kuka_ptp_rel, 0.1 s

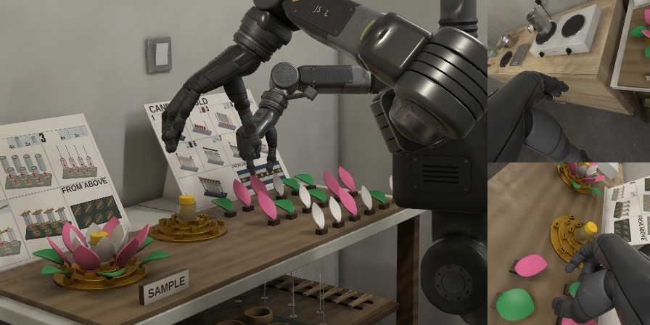R joints 87 56 -85 85 115 -65 -48, 504 -248 132, -2 1 -100, 32 95 0, 25, tips 15 18 124, 15 72 125, 6 44 74, -10 40 66, -21 39 60. L joints 66 119 -28 137 97 -86 56, 243 423 317, 0 0 -100, -87 -50 0, 96, tips 15 12 123, 21 -106 124, 4 -106 125, -13 -107 122, -28 -104 102. Torso joints 315. Base. Camera -321 1409 504, 46 -87 -19, -89 -46 -3

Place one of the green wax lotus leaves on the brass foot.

R: PTP_REL {A1 -1.06, A2 0.70, A3 -0.08, A4 -0.48, A5 0.84, A6 -0.45, A7 -3.18}
R: GRIP(22.3)
R: SET_thumb({thumb_x 0.1, thumb_y 0.9, thumb_z 0.2})
R: SET_ring({ring_x -1.0, ring_y -0.1, ring_z -1.2})
L: PTP_REL {A1 -0.04, A2 -0.03, A3 0.10, A4 -0.05, A5 0.04, A6 -0.05, A7 -0.01}
